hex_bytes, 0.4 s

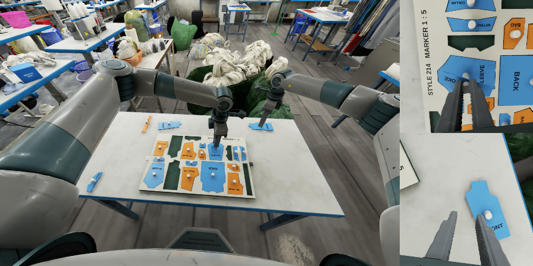R 351 557 561, 0 100 -1, 56 1 83, 32. L 80 553 415, 0 100 0, 6 0 -100, 13. Base. Head 4 49. Camera 629, 0 75 66, 100 0 0

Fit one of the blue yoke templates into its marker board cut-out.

7E397D87A80080F6A3BF1A6F8D690D8117EE52EFFF800800800800800
